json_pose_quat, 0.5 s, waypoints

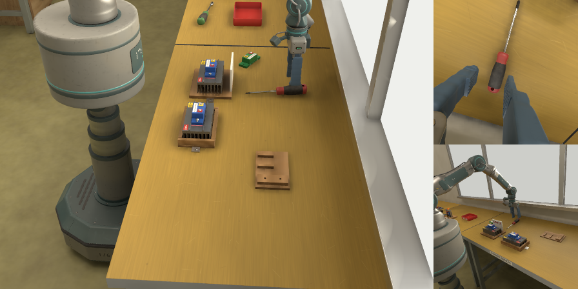R 692 -71 844, 0 0 -100, -12 99 0, 52. Base. Camera 579 -1503 1666, -8 78 -62, 100 9 -1
{"arm": {"position": [0.692, -0.071, 0.844], "rotation": [0.002, 0.060, -0.998, 0.001], "gripper": 0.052}, "base": [0.000, 0.000, 0.000]}

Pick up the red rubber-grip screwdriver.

{"arm": {"position": [0.692, -0.071, 0.819]}}
